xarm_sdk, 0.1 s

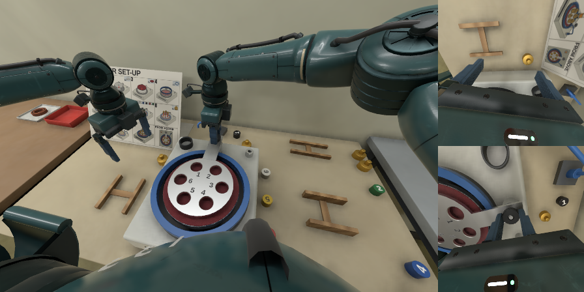R 485 108 925, 1 0 -100, 100 -2 1, 33. L 390 341 933, 1 1 -100, 97 -26 0, 110. Base. Head 12 45. Camera 109 17 1266, 69 15 -71, 21 -98 0
right.set_servo_cartesian([484.7, 108.3, 924.7, 179.5, 0.1, 88.8])
right.set_gripper_position(256)
left.set_servo_cartesian([390.1, 341.1, 933.5, 179.8, -0.4, 74.9])
left.set_gripper_position(850)
base.move(0.0, 0.0, 0.0)
head.move(12.0, 45.0)

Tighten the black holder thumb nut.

right.set_servo_cartesian([483.8, 108.2, 925.6, 179.5, 0.1, 86.4])
right.set_gripper_position(0)
left.set_servo_cartesian([389.8, 341.1, 933.7, 179.7, -0.3, 74.9])
base.move(-0.1, 0.1, 0.0)
